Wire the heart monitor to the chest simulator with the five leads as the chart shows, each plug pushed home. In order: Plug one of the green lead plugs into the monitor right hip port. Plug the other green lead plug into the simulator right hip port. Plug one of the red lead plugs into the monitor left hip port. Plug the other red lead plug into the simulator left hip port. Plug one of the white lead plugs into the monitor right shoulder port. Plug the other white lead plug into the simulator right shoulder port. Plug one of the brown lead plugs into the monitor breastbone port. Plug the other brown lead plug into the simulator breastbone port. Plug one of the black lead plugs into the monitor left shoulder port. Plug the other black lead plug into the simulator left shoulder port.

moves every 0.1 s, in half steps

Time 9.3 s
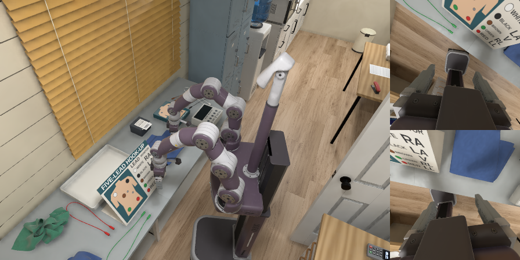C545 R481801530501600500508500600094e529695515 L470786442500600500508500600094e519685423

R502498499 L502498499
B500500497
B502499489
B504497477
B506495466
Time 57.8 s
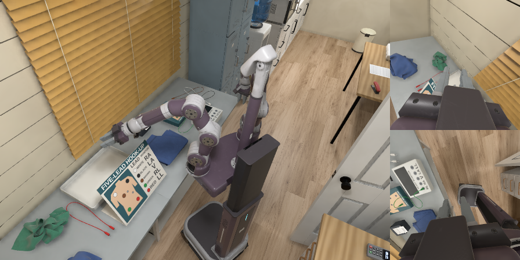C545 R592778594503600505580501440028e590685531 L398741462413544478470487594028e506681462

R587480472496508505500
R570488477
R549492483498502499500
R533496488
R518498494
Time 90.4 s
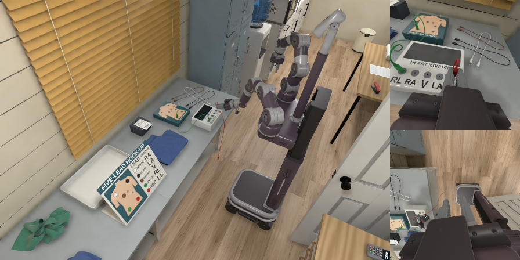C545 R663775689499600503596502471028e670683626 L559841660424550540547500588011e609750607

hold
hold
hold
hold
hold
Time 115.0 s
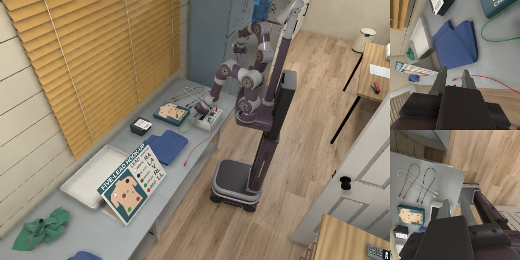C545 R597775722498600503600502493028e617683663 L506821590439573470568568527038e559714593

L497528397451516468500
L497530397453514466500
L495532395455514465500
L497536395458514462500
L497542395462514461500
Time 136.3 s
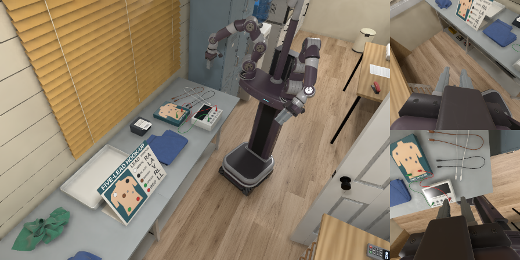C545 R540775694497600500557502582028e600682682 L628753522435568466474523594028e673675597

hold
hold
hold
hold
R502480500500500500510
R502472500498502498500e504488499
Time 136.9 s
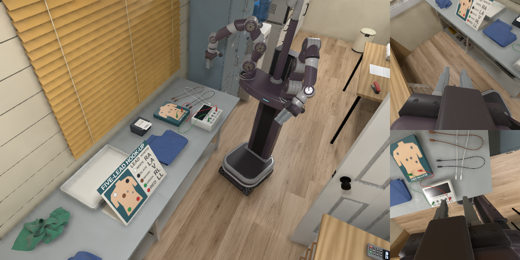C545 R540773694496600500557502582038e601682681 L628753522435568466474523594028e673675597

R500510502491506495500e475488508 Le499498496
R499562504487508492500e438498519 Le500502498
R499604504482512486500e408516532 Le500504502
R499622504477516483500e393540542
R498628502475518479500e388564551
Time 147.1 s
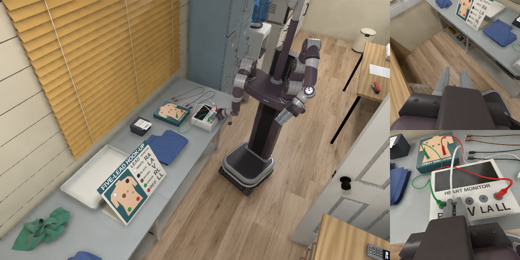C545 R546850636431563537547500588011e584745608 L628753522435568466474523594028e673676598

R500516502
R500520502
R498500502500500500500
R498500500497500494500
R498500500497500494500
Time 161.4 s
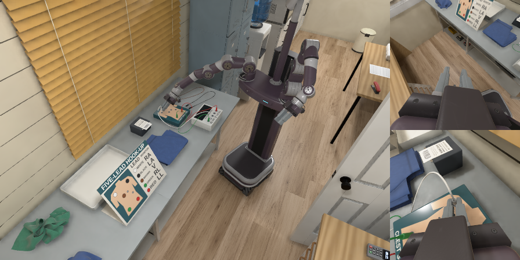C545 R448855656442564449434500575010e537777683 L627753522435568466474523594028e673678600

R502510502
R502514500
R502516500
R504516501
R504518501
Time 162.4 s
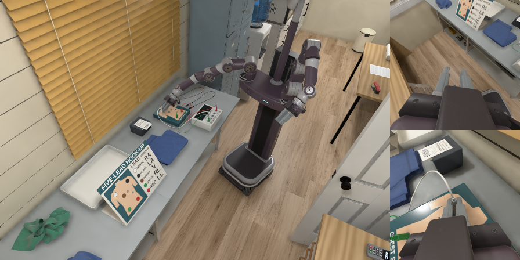C545 R448858656441562448433500575010e538784684 L629753522435568466474523594028e673678599

R496504501500500500500
hold
hold
hold
hold
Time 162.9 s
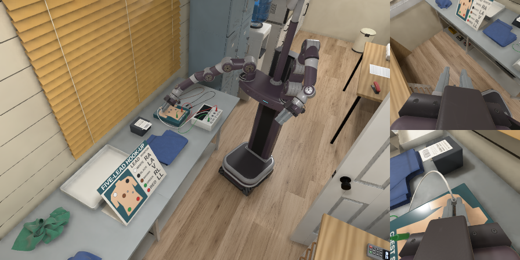C545 R447858656441561447433500574010e538783684 L628753522435568466474523594028e673678600

hold
hold
R496502501
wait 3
R496502501502502500510
R496502501502502500509
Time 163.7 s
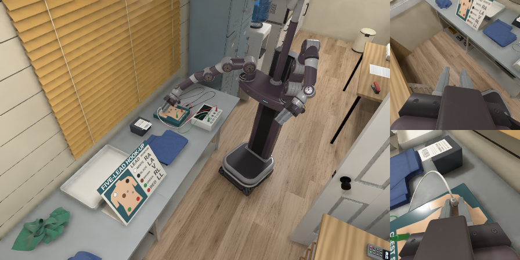C545 R447858656441562448433500575019e538783684 L628753522435568466474523594028e673678600

R498502500
hold
R504494501
R511484508
R518468515
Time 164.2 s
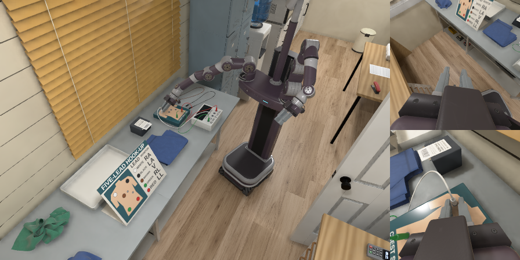C545 R448857657441562448434500575019e538781684 L627753522435568466474523594028e673678600

R530446524
R537428531498500498519
R537410531491508491500
R532398526481520483500
R523394519472530474500
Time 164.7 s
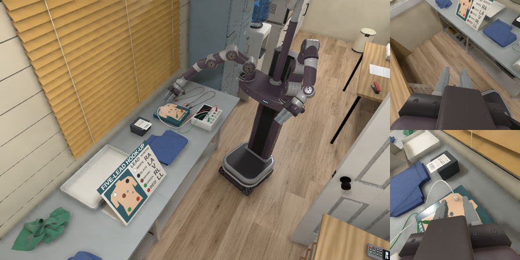C545 R456835664440562449443512581038e542757688 L627753522435568466474523594028e673678600

R516402516467536468500
R513412516463540467500
R513420522461544465500
R517434534461544465500
R523448547458546464500
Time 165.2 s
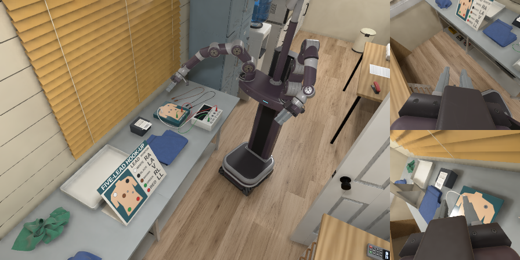C545 R459815671439563452486552585038e546735690 L627753522435568466474523594028e673678600

R526464555456548464500
R527478561456548464500
R527488563457548466500
R527494563457548466500
R529498560457548466500
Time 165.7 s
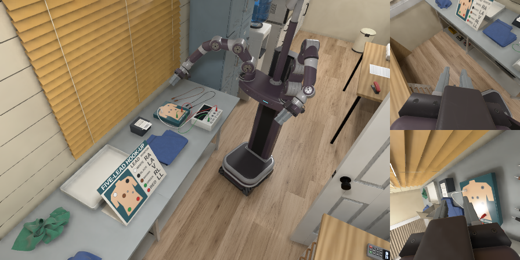C545 R466811687438564454539576552038e549726698 L627753522435568466474523594028e673678600

R527502559457550468500
R527512557455550468500
R526522555455550468500
R523536549455550470500
R518546542455550470500
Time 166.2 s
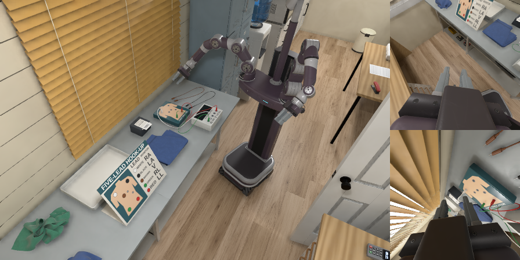C545 R472818701436564457572569493038e550727707 L627753522435568466474523594028e673678600

R515556534455550470500
R514562528455550470500
R511568523455550472500
R509574519457552472500
R508580515458550474500
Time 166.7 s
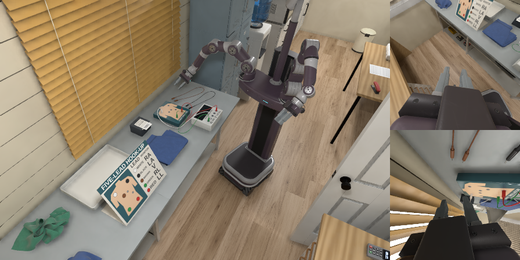C545 R475836708434565461570533437038e547739713 L627753522435568466474523594028e673678600

R508584511458548476500
R505586509463544479500
R503584508469536484500
R501576504480524489500
R500564500489514494500
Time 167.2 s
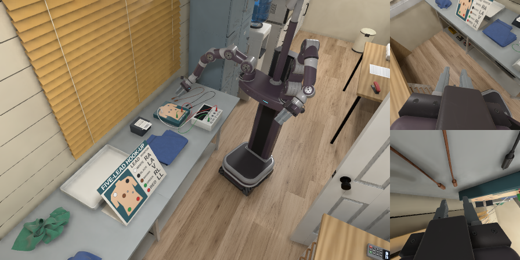C545 R475858710433565464548501412038e545759715 L627753522435568466474523594028e673678600

R500544498496506499500
R500528498
R500512498
hold
hold
hold
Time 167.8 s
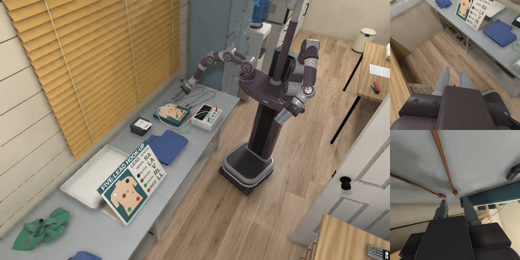C545 R475864709432565464547500412038e545766715 L627753522435568466474523594028e673678600

R502500498500500500490
R499502496
R499502494
R499502494500498500500
R499502494
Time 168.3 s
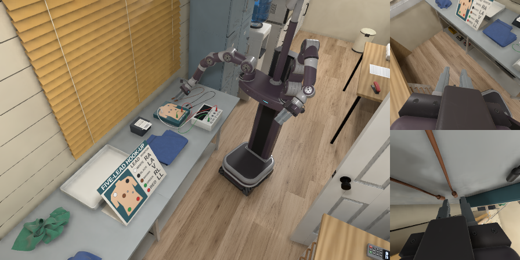C545 R475865708433565464547500412028e544767714 L627753522435568466474523594028e673678600

R499502494500498502500
R501506494
R501508494500498500500
R499506496
R500504498
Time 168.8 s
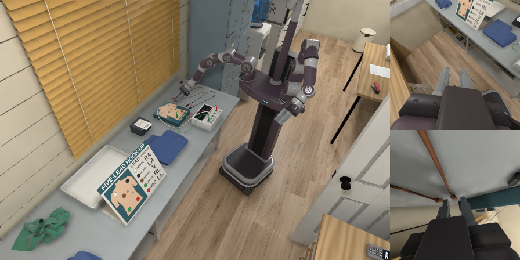C545 R474867707433564463549500413028e544770713 L627753522435568466474523594028e673678600

R500504498
R500504498
R500504498
R500504498
R500504498
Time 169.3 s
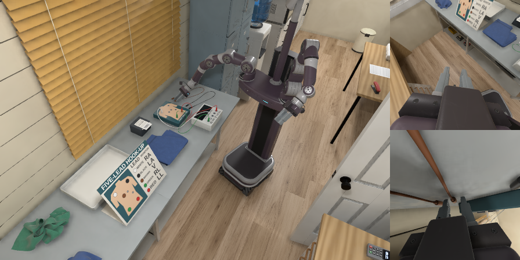C545 R473869707433564463549500413028e544772713 L627753522435568466474523594028e673678600

R500504498
R500502498
R500504498
R502498500
hold
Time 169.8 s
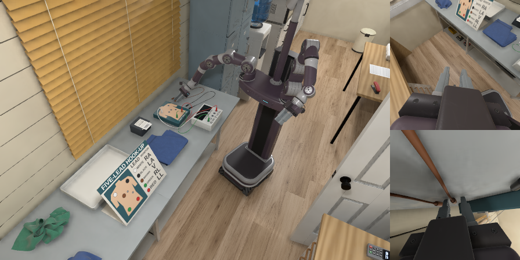C545 R473869707433564463549500413028e544773713 L628753522435568466474523594028e673678600

hold
hold
hold
hold
R502498500500500500472
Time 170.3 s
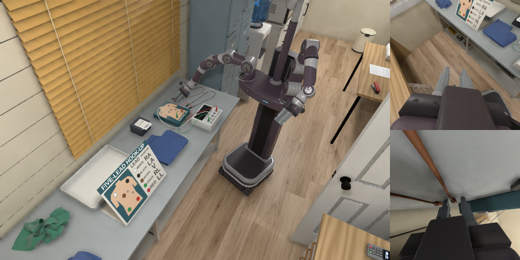C545 R473869707433564463549500413028e544772713 L627753522435568466474523594028e673678600

hold
hold
hold
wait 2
R506472499506500497500
R510444501509500491500
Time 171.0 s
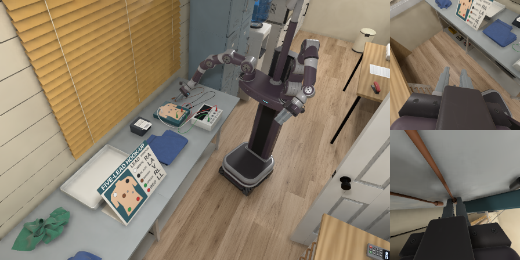C545 R474868707433565464548501412011e544770713 L627753522435568466474523594028e673678600

R516418498514496486500
R523402495520494483500
R534390487526494482500
R546382481530492482500
R556382472534488481500
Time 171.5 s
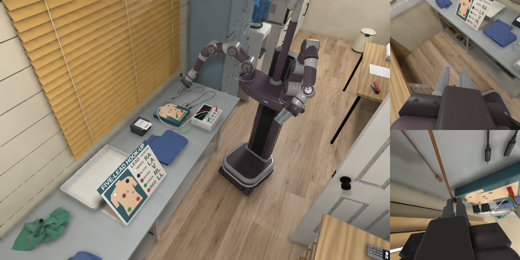C545 R481842705444580476552511415011e545736706 L627753522435568466474523594028e673678600

R564386464536486481500
R572396455536484483500
R581406446536480483500
R588420439536476485500
R591432434534474485500
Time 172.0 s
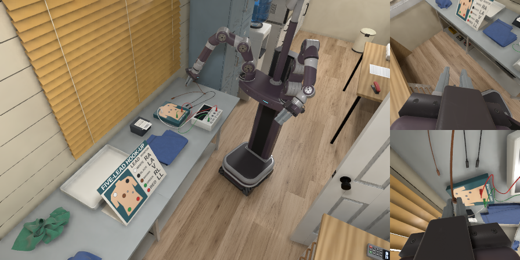C545 R499816693458591497567529432011e559704689 L627753522435568466474523594028e673678600

R594446428534468487500
R596460423534464487500
R593470420535458489500
R593478418533454489500
R589488416531450489500
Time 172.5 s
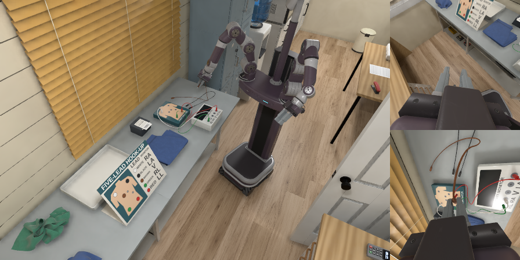C545 R523804673464592514587538470011e574689672 L627753522435568466474523594028e673678600

R585498415529446490500
R579512418529444490500
R573526421531442489500
R566546428533440489500
R559564435534442487500
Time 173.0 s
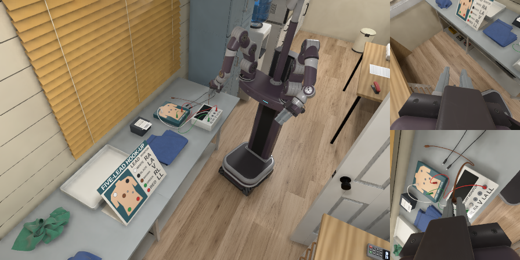C545 R542809652463590522591531527011e579690652 L628753522435568466474523594028e673678600

R547582447539446488500
R537594460541450492500
R523598476538458496500
R514592486532466499500
R507580495527472502500
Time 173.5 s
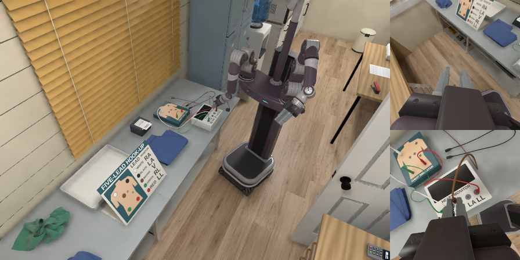C545 R550832643457582537573507568011e577716623 L628754522435568466474523594028e673678600

R504564499521478503500
R502546500512486502500
R502530502508492501500
R502514502
R502504502500498500500
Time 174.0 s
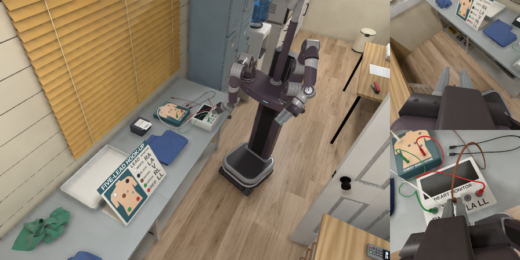C545 R551844643451576542564500577011e578730615 L628754522435568466474523594028e673678600

hold
hold
hold
hold
R498500502
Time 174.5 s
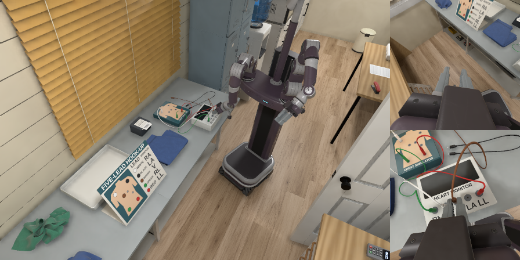C545 R551844643451577541564500577011e578730615 L628754522435568466474523594028e673678600

R499500504
hold
hold
hold
R502500502
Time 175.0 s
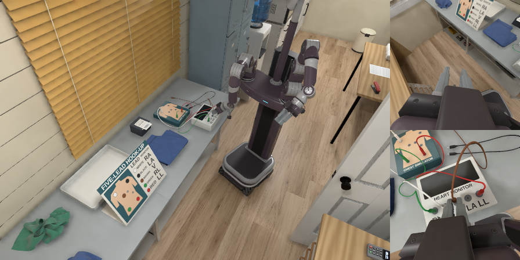C545 R550844643451577541564500577011e578730615 L628754522435568466474523594028e673678600

R503506504
R503510506
R501510504
R500510502
R500510502
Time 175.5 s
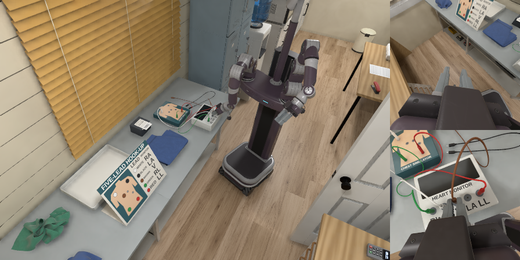C545 R551847643451577541564500577011e577733615 L628754522435568466474523594028e673678600

R500510502
R500510502
R502512502
R502512502
R500512502
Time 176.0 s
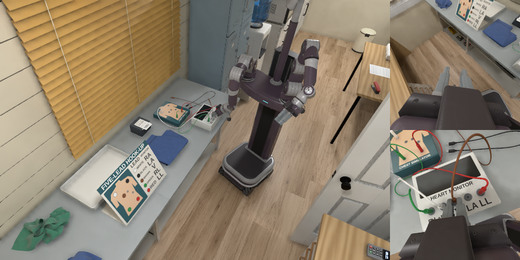C545 R551849643450576542564500577011e577736614 L628753522435568466474523594028e673678600

R500514502
R500518502
R500520502
R500518502
R500500502498500498500
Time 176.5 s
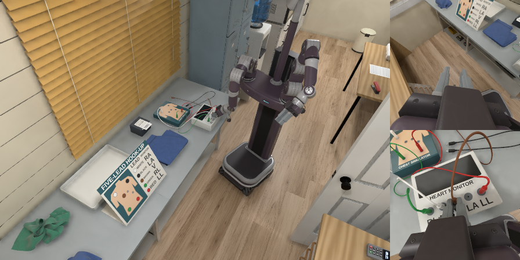C545 R551851643449575542564500577011e577738613 L628753522435568466474523594028e673678599

hold
hold
hold
hold
hold
R502498502500500498500
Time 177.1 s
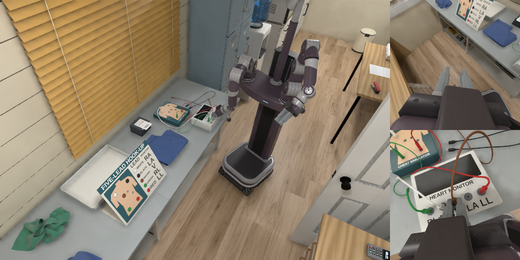C545 R551851643450576542564500577011e577738613 L628753522435568466474523594028e673678600

hold
hold
hold
hold
R502500502500500500510
R502500502500500500508
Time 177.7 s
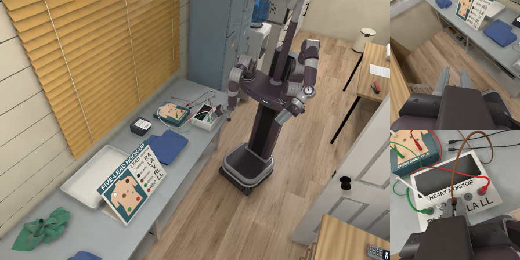C545 R551851643450576542564500577013e577738613 L628753522435568466474523594028e673678600

hold
hold
R502496502500498498500
R515478492497492492500
R529456480496484486519
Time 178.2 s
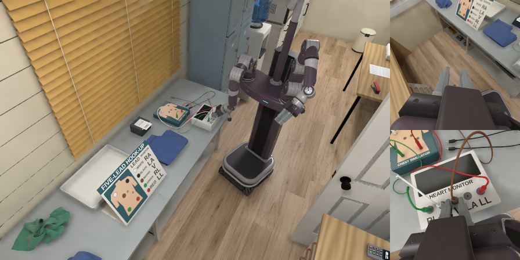C545 R552849642451578540562499578019e578735614 L627754522435568466474523594028e673678600

R540436470495470481500 L503498504
R544422469497458478500
R542406480499450480500
R529394494501444482500
R509388517503444490500
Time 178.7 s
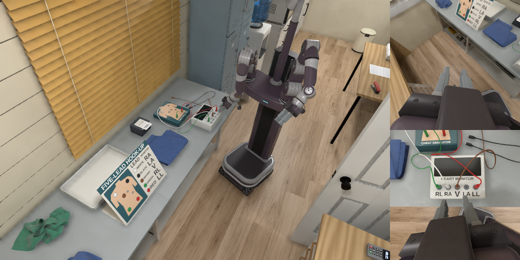C545 R561830636454586522532493594038e589707625 L628754522435568466474522594028e673678599

R486392542506446499500e523396626 Le500498500
R463408566513452506500e514424633
R448428584520460511500e508450626 Le500502502
R433448597528468512500e501476605 Le500498502
R424464600534472513500e487492575
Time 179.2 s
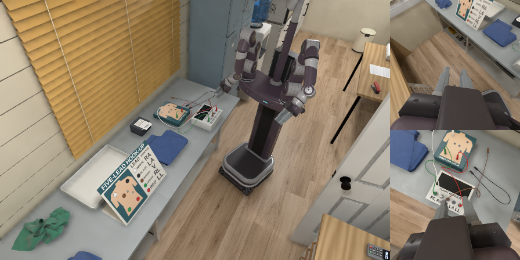C545 R552805653445583509486481597038e592689657 L628753522435568466474523594028e673678600

R416480601540474510500e465504548 Le500500500
R415492597544474508500
R412502592545470505500
R410508588545466502500
R411516584546462499500
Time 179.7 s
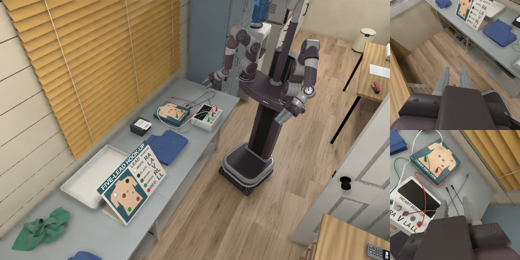C545 R529804677438575521462448576038e578693669 L628754522435568466474523594028e673678599

R414522577546460499500
R415528571544458498500
R417530567544456496500
R419536565546452497500
R422540560546450497500
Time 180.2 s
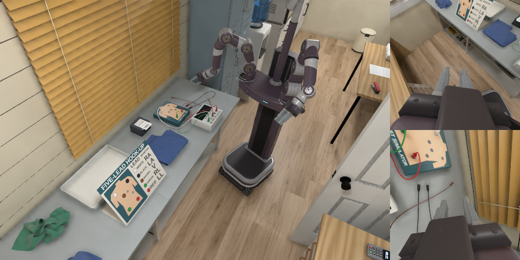C545 R507812695431569523438428530038e560705681 L628753522435568466474523594028e673678599

R425544555546450497500
R427546553546448497500
R432552548546448499500
R438556545547446501500
R443562541549448501500
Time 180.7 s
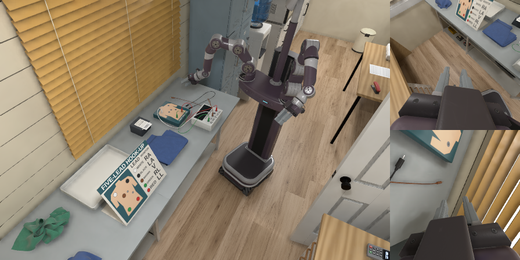C545 R488826708423562515437430468038e548723696 L627753522435568466474523594028e673678600

R447566538551448501500
R450570534551448503500
R456572529551448505500
R461574524553448506500
R465576521553450506500
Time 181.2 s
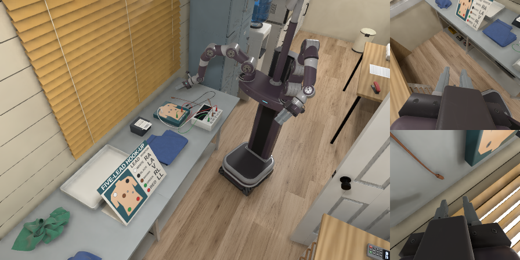C545 R474846716417556504466457416038e542747706 L627753522435568466474523594028e673678600

R472570518552454507500
R479562511548460507500
R485550506540468508500
R490542501533474507500
R494528501523482505500
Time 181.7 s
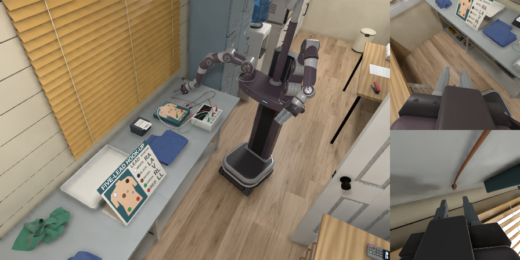C545 R468862719414551496500492400038e542768710 L627753522435568466474523594028e673678600

R498518500515488504500
R500508500508494503500
hold
hold
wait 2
R502496500
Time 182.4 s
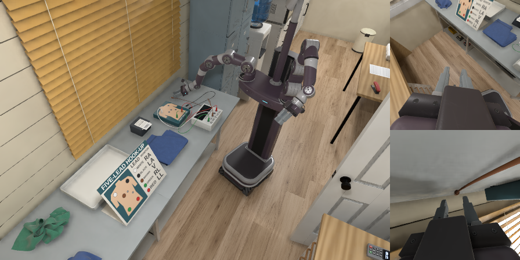C545 R467865719413550495505500400038e543772711 L627753522435568466474523594028e673678600

R504496497
hold
hold
R500496500
hold
R502498498500500500490
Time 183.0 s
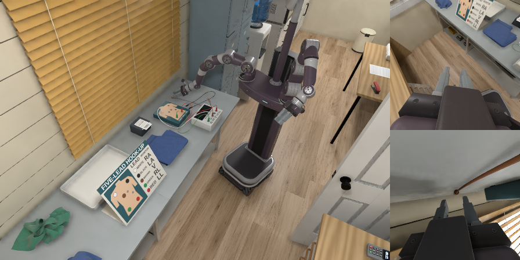C545 R467864719413550495505500400038e543772711 L627753522435568466474523594028e673678600

R499502496
R497504494
R497504494
R497504494502500500500
R497506496
